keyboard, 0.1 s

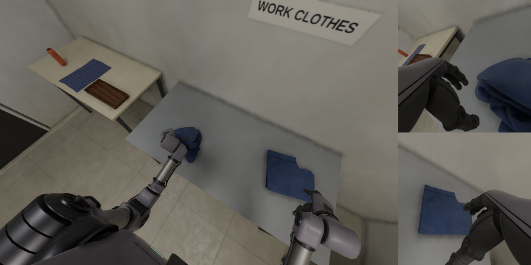R 453 662 -11, 0 100 0, 72 0 69, 96, tips 15 -12 123, 26 105 124, 5 106 125, -16 106 122, -40 102 103. L -165 774 342, 0 100 0, 38 0 -93, 60, tips 15 -9 124, 24 -84 126, 5 -85 125, -14 -85 122, -36 -85 109. Base. Head 31 63. Camera 935, 0 89 45, 100 0 0

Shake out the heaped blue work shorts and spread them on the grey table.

L> d2 f5 s5 q4
